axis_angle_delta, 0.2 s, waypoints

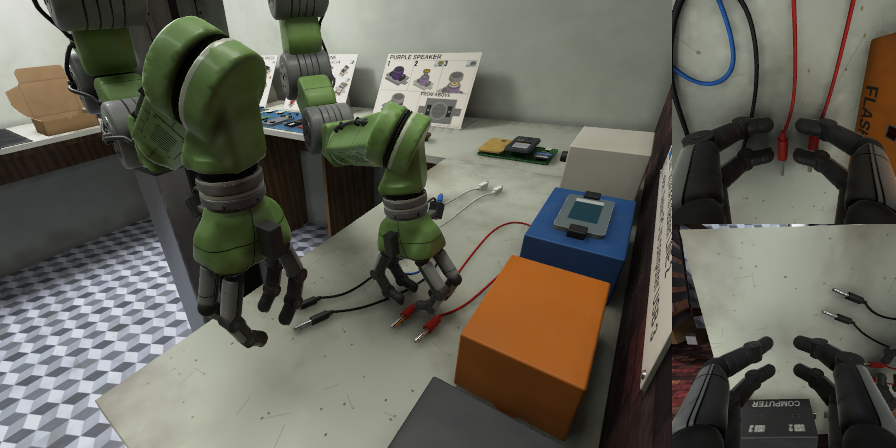R 423 -270 958, 0 0 -100, 0 100 0, 21, tips 18 -19 147, 18 19 147, -18 19 147, -18 -19 147. L 506 -47 862, 17 -2 -99, 98 -9 17, 20, tips 18 18 130, 18 -18 131, -18 -18 131, -18 18 131. Base. Camera 695 -443 1244, -57 66 -48, 78 63 -7

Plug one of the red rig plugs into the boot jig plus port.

right position: 0.0 0.0 0.0; gripper: 2.1; thumb: 0.0 0.0 0.0; index: 0.0 0.0 0.0; middle: 0.0 0.0 0.0; ring: 0.0 0.0 0.0
left position: -0.1 0.0 -1.3; rotation: 0.05 -0.91 -0.41 0.1; gripper: 2.0; thumb: 0.0 -0.1 0.0; index: 0.0 -0.1 0.0; middle: 0.0 -0.1 0.0; ring: 0.0 0.1 0.0
base: 0.0 0.0 0.0
